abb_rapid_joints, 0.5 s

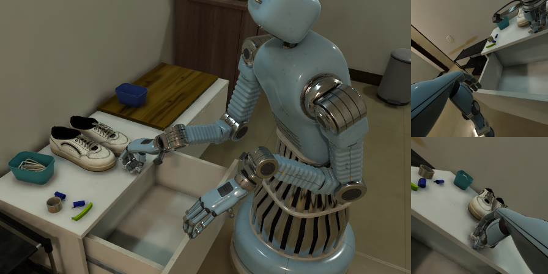R joints 27 13 -13 113 -33 -91 64, 569 -241 451, 0 0 -100, 67 -74 0, 13, tips 16 73 127, 25 102 128, 6 102 128, -11 97 123, -28 99 106. L joints -4 -2 -20 144 -19 -75 10, 417 101 483, -14 0 -99, -99 0 14, 108, tips 16 -23 126, 25 -155 127, 6 -155 127, -11 -156 122, -28 -156 103. Torso joints 81. Camera 744 780 1296, -33 -76 -56, -93 35 6
T_ROB_R: MoveAbsJ [26.6,13.4,-12.6,113.3,-33.5,-90.7,64.3], vmax, fine, tool0;
T_ROB_R: g_MoveTo 12.6;
T_ROB_R: Set_thumb [16.3,73.3,127.1];
T_ROB_R: Set_index [25.2,102.5,127.6];
T_ROB_R: Set_middle [6.4,102.4,127.5];
T_ROB_R: Set_ring [-11.3,96.7,122.7];
T_ROB_R: Set_little [-27.8,98.6,106.2];
T_ROB_L: MoveAbsJ [-4.4,-1.9,-20.3,143.8,-19.2,-75.1,9.6], vmax, fine, tool0;
T_ROB_L: g_MoveTo 108.0;
T_ROB_L: Set_thumb [16.1,-22.9,126.4];
T_ROB_L: Set_index [24.9,-155.2,127.3];
T_ROB_L: Set_middle [6.5,-155.1,127.3];
T_ROB_L: Set_ring [-11.4,-155.8,122.4];
T_ROB_L: Set_little [-28.0,-155.7,103.1];
Set_torso [81.3];

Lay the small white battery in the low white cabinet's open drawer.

T_ROB_R: MoveAbsJ [28.0,13.2,-11.9,117.4,-33.3,-95.3,60.6], vmax, fine, tool0;
T_ROB_R: g_MoveTo 0.0;
T_ROB_R: Set_thumb [16.2,77.6,124.8];
T_ROB_R: Set_index [24.5,98.6,127.1];
T_ROB_R: Set_middle [6.4,97.7,127.3];
T_ROB_R: Set_ring [-11.3,97.5,122.5];
T_ROB_R: Set_little [-27.2,97.5,106.1];
T_ROB_L: MoveAbsJ [-4.3,-1.9,-20.3,143.8,-19.2,-75.2,9.6], vmax, fine, tool0;
